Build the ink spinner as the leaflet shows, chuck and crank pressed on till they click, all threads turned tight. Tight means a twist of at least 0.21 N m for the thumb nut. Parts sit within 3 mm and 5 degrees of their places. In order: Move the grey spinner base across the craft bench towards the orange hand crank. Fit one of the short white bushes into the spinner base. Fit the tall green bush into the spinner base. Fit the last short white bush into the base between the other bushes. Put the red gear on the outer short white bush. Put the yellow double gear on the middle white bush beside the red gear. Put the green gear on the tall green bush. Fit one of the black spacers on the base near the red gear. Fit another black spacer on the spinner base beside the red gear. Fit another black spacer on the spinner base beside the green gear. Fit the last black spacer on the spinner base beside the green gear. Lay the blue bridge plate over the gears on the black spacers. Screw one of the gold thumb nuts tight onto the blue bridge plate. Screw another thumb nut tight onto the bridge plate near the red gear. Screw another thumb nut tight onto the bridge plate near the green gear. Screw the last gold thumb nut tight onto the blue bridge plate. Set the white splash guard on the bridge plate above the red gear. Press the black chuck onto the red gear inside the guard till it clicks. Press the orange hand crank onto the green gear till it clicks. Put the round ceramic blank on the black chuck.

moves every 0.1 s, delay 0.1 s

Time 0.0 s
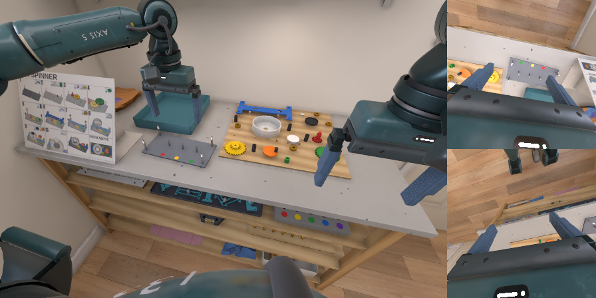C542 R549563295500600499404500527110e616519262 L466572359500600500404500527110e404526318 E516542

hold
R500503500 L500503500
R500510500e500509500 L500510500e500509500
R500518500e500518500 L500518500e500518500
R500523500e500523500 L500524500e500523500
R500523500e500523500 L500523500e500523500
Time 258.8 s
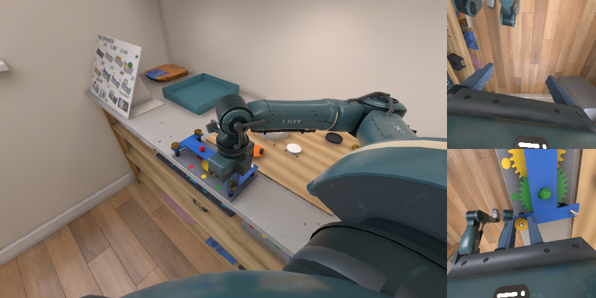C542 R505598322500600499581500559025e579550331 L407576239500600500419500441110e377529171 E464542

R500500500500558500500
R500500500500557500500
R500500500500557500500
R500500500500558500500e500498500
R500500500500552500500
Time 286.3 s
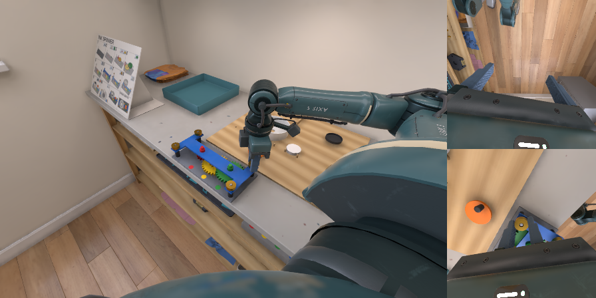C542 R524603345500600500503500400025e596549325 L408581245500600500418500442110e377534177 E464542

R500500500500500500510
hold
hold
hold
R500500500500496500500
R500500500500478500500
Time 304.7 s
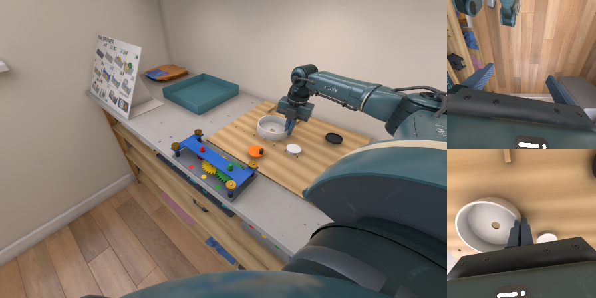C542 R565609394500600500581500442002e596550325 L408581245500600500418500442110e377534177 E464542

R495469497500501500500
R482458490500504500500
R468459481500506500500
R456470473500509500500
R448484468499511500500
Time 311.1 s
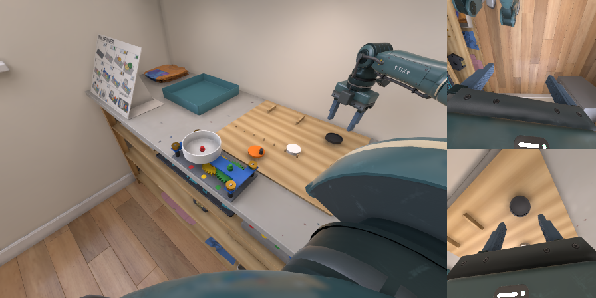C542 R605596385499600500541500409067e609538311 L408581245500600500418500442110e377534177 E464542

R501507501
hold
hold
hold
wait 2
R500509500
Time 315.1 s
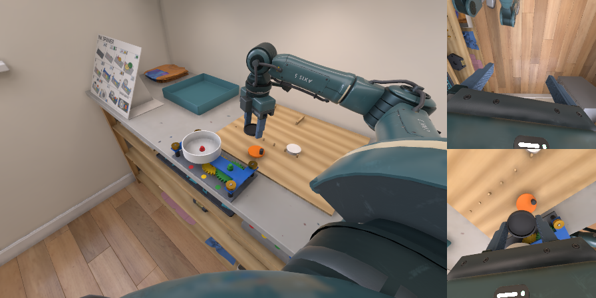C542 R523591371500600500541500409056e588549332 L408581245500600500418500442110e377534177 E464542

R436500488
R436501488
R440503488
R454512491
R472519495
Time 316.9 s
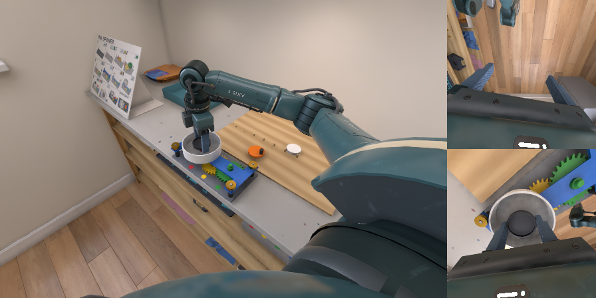C542 R486599365500600500541500409056e556558343 L408581245500600500418500442110e377534177 E464542

R500504500
R500505500
R500504500
hold
hold
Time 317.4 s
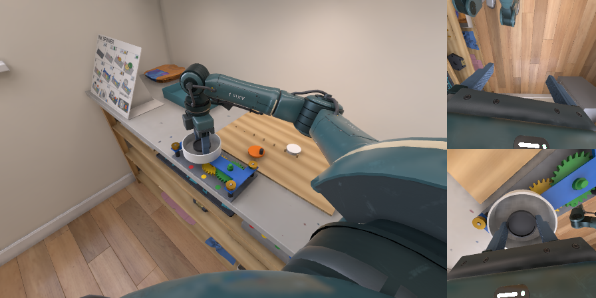C542 R486601365500600500541500409056e556559343 L408581245500600500418500442110e377534177 E464542

R500503500
R500506500
R500509500
R500512500
R501514500
R501516500
R500517500
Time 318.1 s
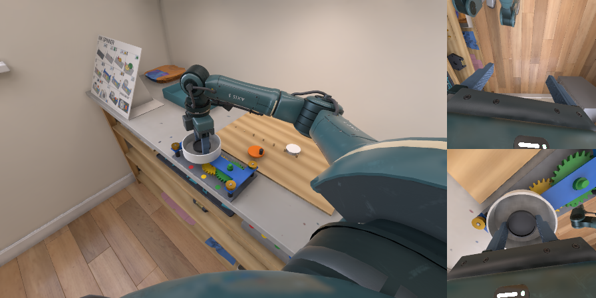C541 R486601365500600500541501409056e556559343 L408581245500600500418500442110e377534178 E464542

R500518500
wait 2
R501516500
R501511500
R500507501
R500504500
R500502500
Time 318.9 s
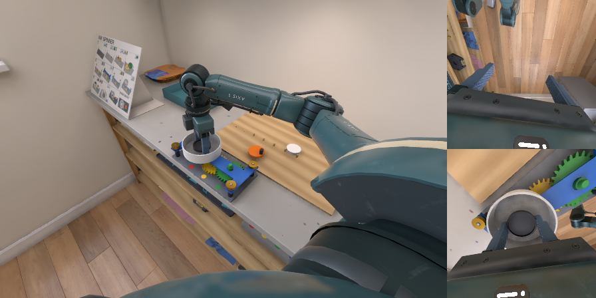C542 R486601365500600500541500409056e556559343 L408581246500600500418500442110e377534178 E464542

R500501500
hold
hold
R500501500500501500510
R500501500500501500508
R500500500500500500500
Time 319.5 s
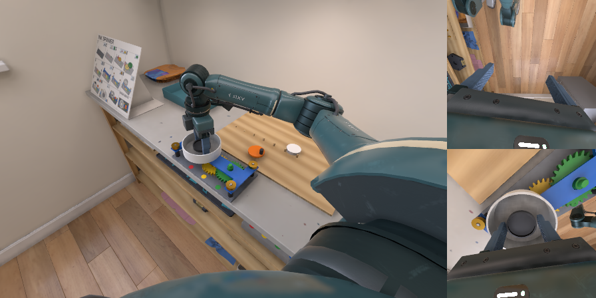C542 R486601365500600500541500409066e556559343 L408581245500600500418500442110e377534177 E464542

hold
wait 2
R502489501500499500500
R506477503500496500500
R520473509500488500500
R535478515500480500503
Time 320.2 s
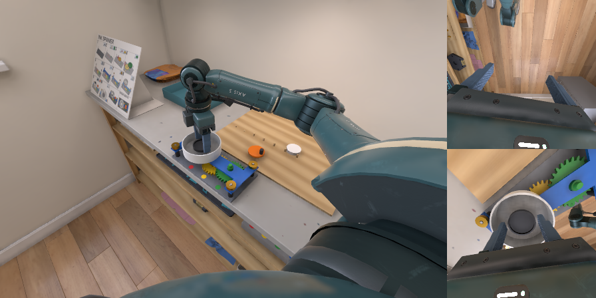C542 R487596365500600500543500410064e557557343 L408581245500600500418500442110e378534177 E464542

R547487518500474500500
R552495516499470500500
R555500509499469499500
R555502502500470500500
R554506496500471500500
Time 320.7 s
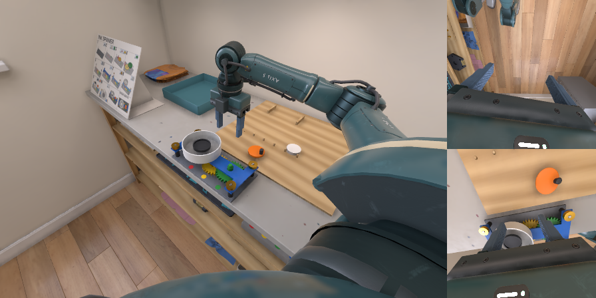C542 R510590372500600499579499438067e575552339 L408581245500600500418500442110e378534177 E464542

R548512493500474500500
R533520494500482500500
R517524497500491500500
R506517499
R502507500500499499500
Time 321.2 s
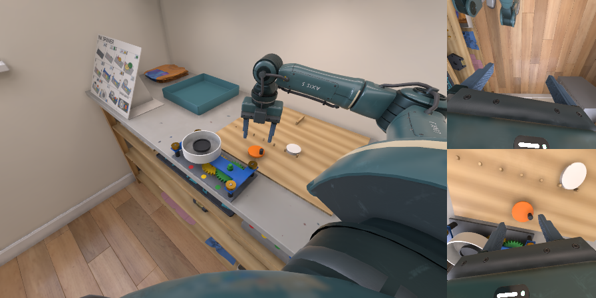C542 R531599369500600500596500472067e593549328 L408581245500600500418500442110e377534177 E464542

R500501500
hold
hold
hold
hold
R500510500
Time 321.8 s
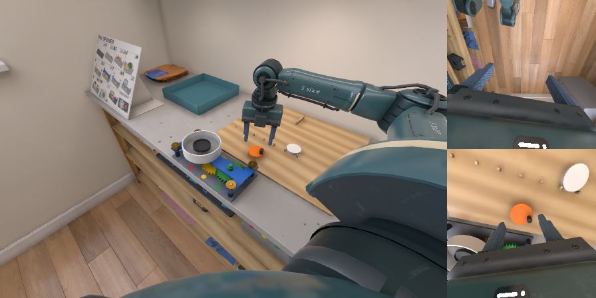C542 R531599369500600500596499473067e593549328 L408581245500600500418500442110e377534177 E464542

R500519500500500501500
R500525500
R500524500
R500520500
R500514500
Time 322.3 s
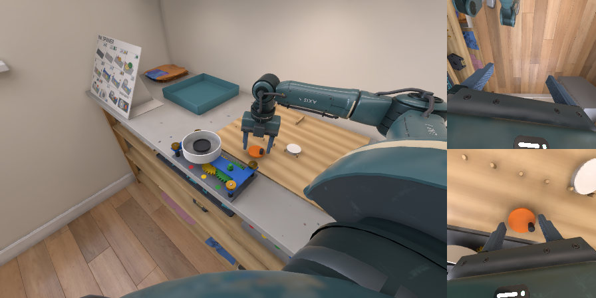C542 R531610369500600500596500473067e593551327 L408581245500600500418500442110e377534177 E464542

R500507500
hold
hold
R500500500500500500477
hold
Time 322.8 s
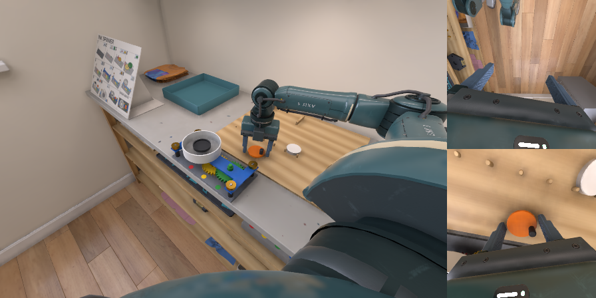C542 R531612369500600500596500473066e593552327 L408581245500600500418500442110e377534177 E464542

hold
hold
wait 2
R500488499
R498475498
R491464491500499500500
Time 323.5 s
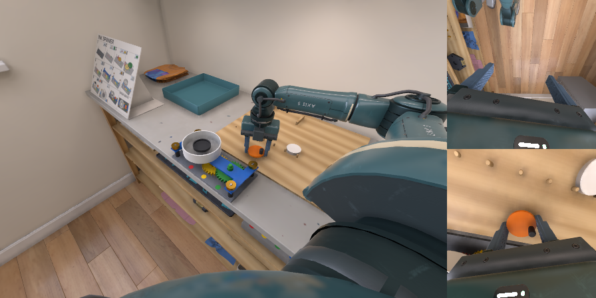C542 R531611369500600500596500473055e593551327 L408581245500600500418500442110e377534177 E464542

R482462481500498500500
R473470471500497500500
R467483463499496500500
R464494460499495500500e479505513
R464499462500495500500e479506513
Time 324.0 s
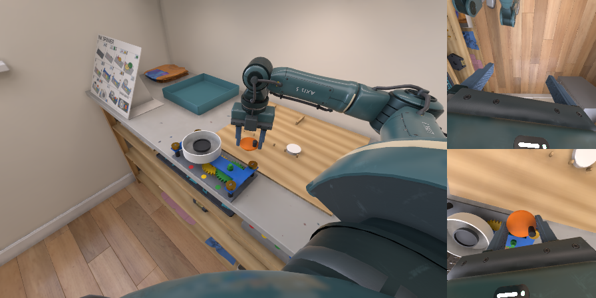C542 R519595356500600500597500478055e587551332 L408581245500600500418500442110e377534177 E464542

R472503469e479506511
R481506478500498500500
R490506489
hold
R500501500499500500500
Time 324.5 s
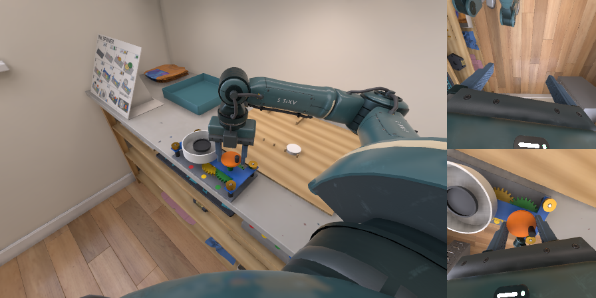C542 R508597344500600500598500482055e581553335 L408581245500600500418500442110e378534177 E464542

hold
hold
R500500500
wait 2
R500501500
R500503500501502500500
R500504500
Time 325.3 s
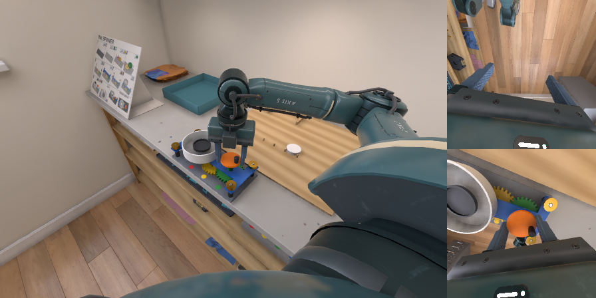C542 R508597344500600499598500482055e581554335 L408581245500600500418500442110e377534177 E464542

R500504500
R501505501
R501505501
R500505500
R500505500
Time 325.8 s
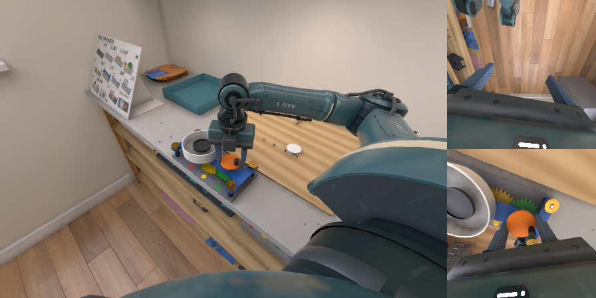C542 R508599344500600500598500480055e581554335 L408581245500600500418500442110e378534177 E464542

R500504500
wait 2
R500502500
R500505500
R500508500
R500511500
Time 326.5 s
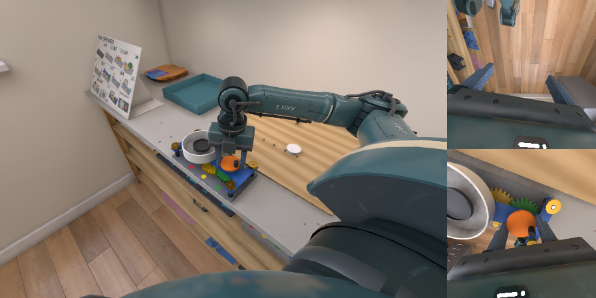C542 R508601344500600500598500480055e582555335 L408581245500600500418500442110e378534177 E464542

R500513500
R501514500
R501515500
hold
R501516500
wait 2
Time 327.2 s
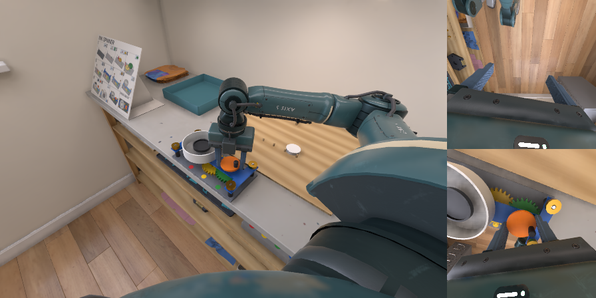C541 R508601345500600501598501480055e582555335 L408581246500600500418500442110e377534178 E464542

R500513500
R500509500
R501505500
R501502500
R501501500
hold
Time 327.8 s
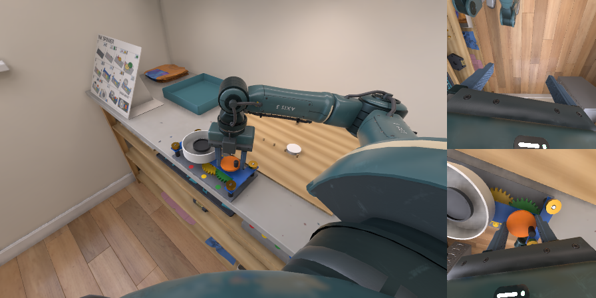C542 R506596339500600500598500482055e580550331 L407576239500600500419500441110e377529171 E464542

R500501500
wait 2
R500501500500501500510
hold
R500500500500500500500
hold
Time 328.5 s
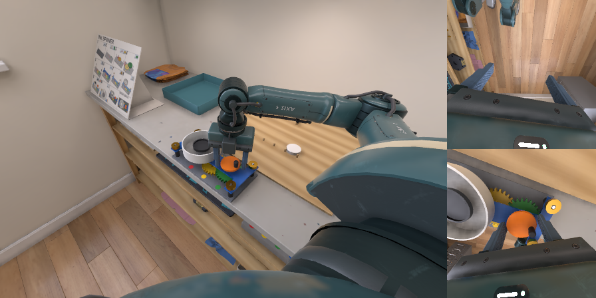C542 R508601344500600500598500480065e582555335 L408581245500600500418500442110e377534177 E464542

hold
hold
R502488504500501500500
R505477511500502500500
R512478528500505500500
R521487542500509500494
